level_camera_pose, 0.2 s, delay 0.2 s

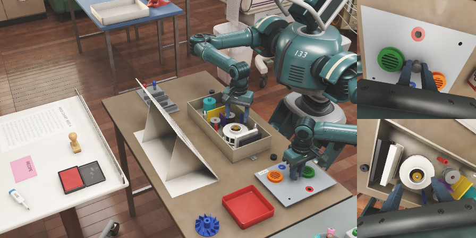R 197 888 1222, 0 100 0, -90 0 44, 64. L 381 969 971, 0 100 0, -90 0 -44, 21. Base. Camera 1008, -2 59 81, 100 4 0
R549722555500600500410500544064 L595742493500600500410500456021 B500500500

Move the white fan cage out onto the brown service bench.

R549728555 L595743493500600500410500456000
